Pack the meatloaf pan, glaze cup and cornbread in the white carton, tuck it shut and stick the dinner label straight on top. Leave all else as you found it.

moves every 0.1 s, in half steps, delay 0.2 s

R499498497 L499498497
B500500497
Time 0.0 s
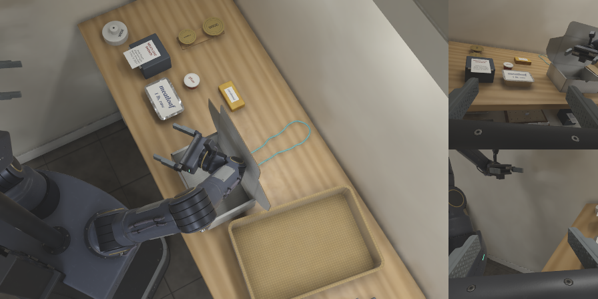C569 R459842391410507543544511589110e486780321 L349828435597514518520483403110e311763374

B500499488
B500497476
R501500498 B500495464
B501494453
B501493443
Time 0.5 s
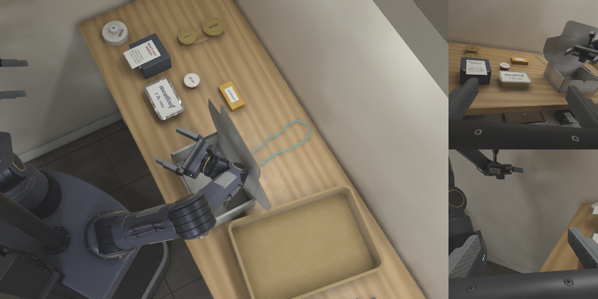C569 R462842387412507547548511587110e486780317 L355828436598514513515483403110e314763376

B501493435
B500492429
B500491422
B500490421
B501490420
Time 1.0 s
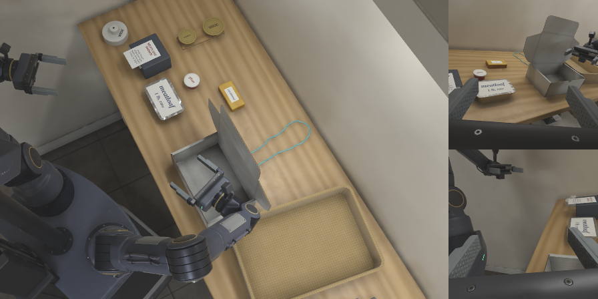C569 R477842364425507566566511574110e484780292 L384828436599514490493483402110e329763387

B501491423
B500491424
B500492430
B500492436
B501494445
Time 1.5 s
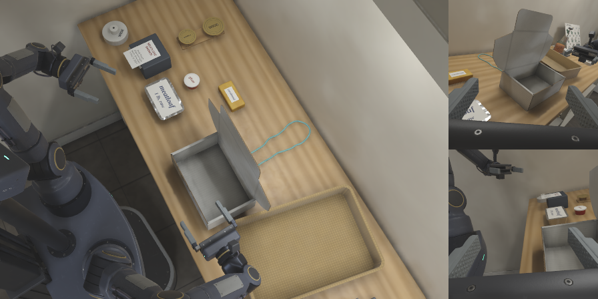C569 R487842335445507583583511554110e474780261 L415828429593514465468483407110e352763396

B501495457
L497500501 B500496467
B500497479
B500499490
hold
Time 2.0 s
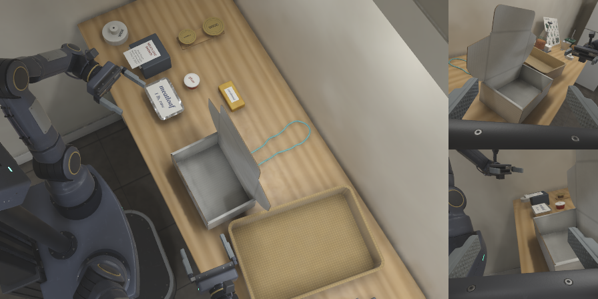C569 R490842312462507592592511537110e463780243 L437828418584514448451483415110e368763398

hold
hold
hold
R508486496493506496460 L503510505507504504500
R520468496485512493460 L510526516516510509500
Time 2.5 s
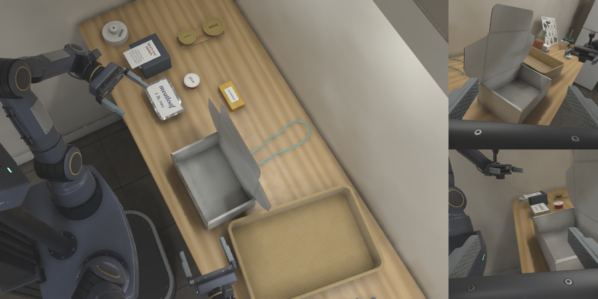C569 R490842311463507592592511536110e462780242 L438828418584514447450483415110e369763399

R536446493477520488460 L516542528526518517500
R549432491468526483500 L522556537532524523500
R554424488464528482500 L524564542539526528500
R553426486466528482460 L525568544543528529500
R540442488475522486460 L525566546543528529500
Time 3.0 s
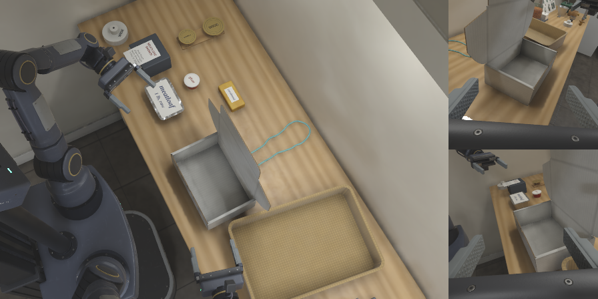C569 R499830310479529594598507519092e449770246 L442838424572536441439492421110e371765405

R526462492484514491460 L525566546543528529500
R512482496493506496460 L524566548541528528500
R503494497498502499460 L526566549543528529500
R499500497500500500473 L524562548542526526500
L521556545539524523500
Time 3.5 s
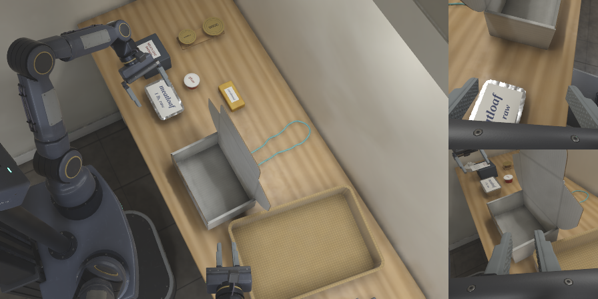C569 R507820308496546589600500505020e437765251 L449856437542574447421500438110e379771417

L513542536528518518500
R498498499 L507526523519512513500
L503512511
hold
L498498499502500501500
